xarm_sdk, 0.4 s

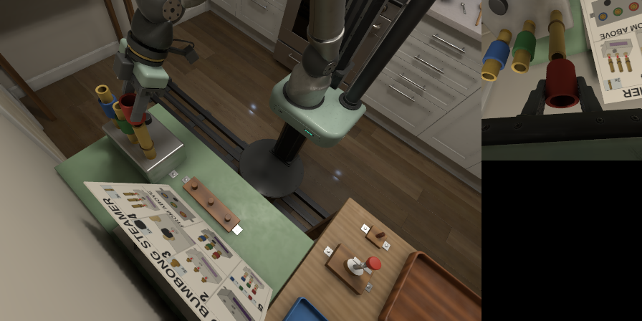R 632 -141 296, 45 -10 -89, 22 97 0, 42. Camera 759 230 713, -42 -26 -87, -68 73 11
arm.set_servo_cartesian([631.5, -141.2, 296.4, 179.8, 27.7, 167.0])
arm.set_gripper_position(321)

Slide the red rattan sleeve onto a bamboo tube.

arm.set_servo_cartesian([634.0, -146.6, 295.9, 180.1, 28.0, 166.6])
arm.set_gripper_position(244)
